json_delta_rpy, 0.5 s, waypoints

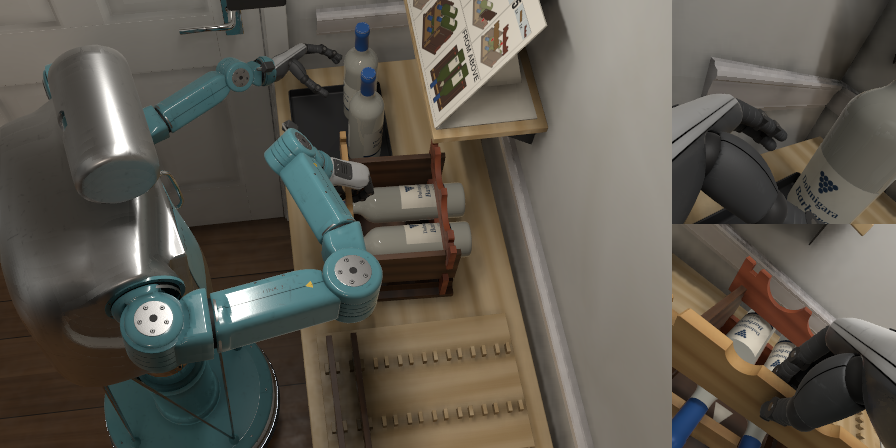R 453 4 236, 2 4 -100, 94 -33 0, 7, tips 15 35 126, 24 57 127, 7 58 125. L 556 369 121, 72 -56 -41, -62 -79 0, 87, tips 15 4 124, 21 -98 126, 4 -98 125. Base. Camera 130 -742 1671, 17 43 -89, 93 -37 0

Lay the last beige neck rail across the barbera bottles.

{"right": {"position": {"x": 0.0, "y": 0.0, "z": -28.0}, "grip": 0.00, "thumb": {"thumb_x": 3.3, "thumb_y": 15.5, "thumb_z": -4.6}, "index": {"index_x": -1.6, "index_y": -9.4, "index_z": -3.7}, "middle": {"middle_x": -0.6, "middle_y": -6.3, "middle_z": -2.8}}, "left": {"position": {"x": 0.4, "y": 1.1, "z": 0.2}, "rotation": {"roll": 0.0, "pitch": -0.1, "yaw": 0.1}, "thumb": {"thumb_x": -0.5, "thumb_y": 0.3, "thumb_z": 0.0}, "index": {"index_x": -0.2, "index_y": -0.8, "index_z": 0.0}, "middle": {"middle_x": 0.0, "middle_y": 0.5, "middle_z": 0.0}}, "base": {"forward": -0.1, "left": -0.3, "turn_left": 0.0}}
